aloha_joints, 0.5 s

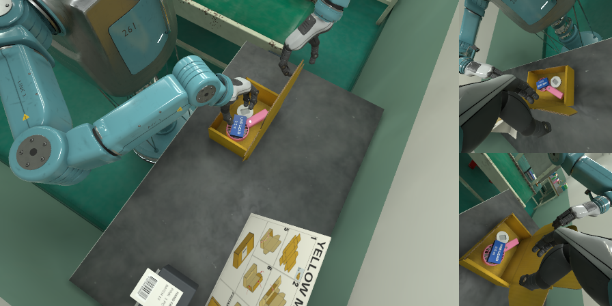R joints 93 39 -79 105 83 -61 -19, 516 -78 1022, 27 -8 -96, 17 98 -4, 56, tips 15 11 124, 21 82 126, 4 82 125. L joints 85 17 -48 58 85 -104 -98, 589 133 1039, 34 -1 -94, 62 75 22, 55, tips 15 -12 124, 21 -82 125, 4 -82 125. Torso joints 295. Base. Camera 635 -367 1581, -14 30 -94, 86 51 4
[1.491, 0.301, -0.835, 1.016, 1.480, -1.814, -1.708, 0.57, 0.015, -0.012, 0.124, 0.021, -0.082, 0.125, 0.004, -0.082, 0.125, 1.617, 0.673, -1.379, 1.831, 1.455, -1.066, -0.332, 0.58, 0.015, 0.011, 0.124, 0.021, 0.082, 0.126, 0.004, 0.082, 0.125, 0.295, 0.000, 0.000, 0.000]

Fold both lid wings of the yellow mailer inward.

[1.490, 0.301, -0.835, 1.016, 1.481, -1.814, -1.708, 0.57, 0.015, -0.011, 0.124, 0.021, -0.082, 0.125, 0.004, -0.081, 0.125, 1.641, 0.534, -1.308, 1.376, 1.804, -1.350, -1.247, 0.58, 0.015, 0.012, 0.124, 0.021, 0.082, 0.126, 0.004, 0.082, 0.125, 0.295, 0.000, 0.000, 0.000]
